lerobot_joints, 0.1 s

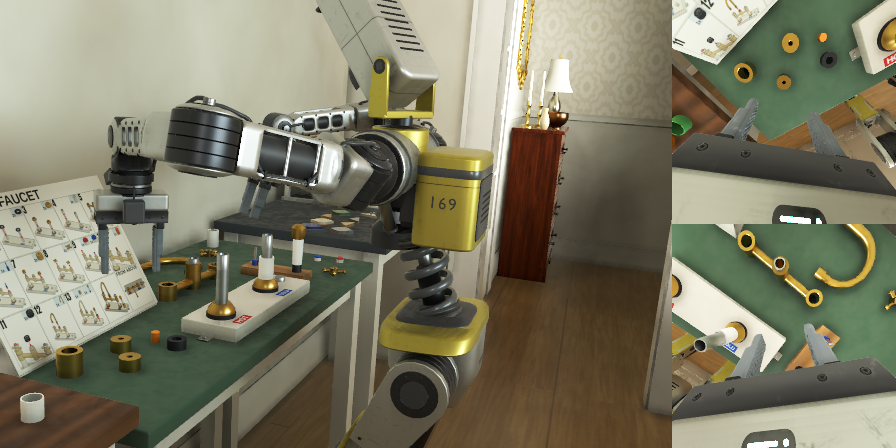R joints 114 60 -114 113 -82 65 2, 445 -216 181, 21 22 -95, 75 -66 1, 55. L joints 123 68 -122 113 -80 84 -6, 391 319 181, 0 0 -100, -74 -68 0, 70. Torso joints 402. Base. Camera -290 1269 502, 32 -92 -20, -94 -34 6
{"right_j1.pos": 113.7, "right_j2.pos": 59.9, "right_j3.pos": -114.1, "right_j4.pos": 113.4, "right_j5.pos": -81.6, "right_j6.pos": 64.7, "right_j7.pos": 2.0, "right_grip.pos": 50, "left_j1.pos": 122.7, "left_j2.pos": 68.3, "left_j3.pos": -122.1, "left_j4.pos": 113.3, "left_j5.pos": -80.1, "left_j6.pos": 84.3, "left_j7.pos": -6.2, "left_grip.pos": 63, "t1.pos": 402.0, "forward.pos": 0.0, "left.pos": 0.0, "turn_left.pos": 0.0}

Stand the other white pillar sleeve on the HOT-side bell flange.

{"right_j1.pos": 111.3, "right_j2.pos": 62.8, "right_j3.pos": -116.5, "right_j4.pos": 106.7, "right_j5.pos": -85.9, "right_j6.pos": 57.8, "right_j7.pos": 4.9, "right_grip.pos": 50, "left_j1.pos": 122.6, "left_j2.pos": 68.3, "left_j3.pos": -122.1, "left_j4.pos": 113.3, "left_j5.pos": -80.2, "left_j6.pos": 84.2, "left_j7.pos": -6.2, "left_grip.pos": 63, "t1.pos": 402.9, "forward.pos": -0.2, "left.pos": 0.1, "turn_left.pos": 0.0}
